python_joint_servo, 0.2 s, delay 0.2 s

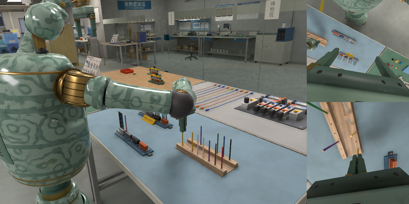R joints 77 52 -79 91 -135 104 109, 508 -318 916, 0 -1 -100, -97 23 0, 4. L joints 152 25 -93 89 -93 141 -162, 333 103 1369, 0 0 -100, 0 100 0, 110. Torso joints 340. Base. Camera -286 -863 1405, 70 63 -34, 66 -75 -6
right.servo_j([1.344, 0.916, -1.376, 1.596, -2.353, 1.808, 1.904])
right.gripper.move(0.004)
left.servo_j([2.650, 0.443, -1.621, 1.557, -1.627, 2.454, -2.836])
left.gripper.move(0.110)
torso.move(0.340)
base.move(0.000, 0.000, 0.000)

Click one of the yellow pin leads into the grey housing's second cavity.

right.servo_j([1.445, 0.897, -1.374, 1.701, -2.361, 1.947, 1.955])
right.gripper.move(0.000)
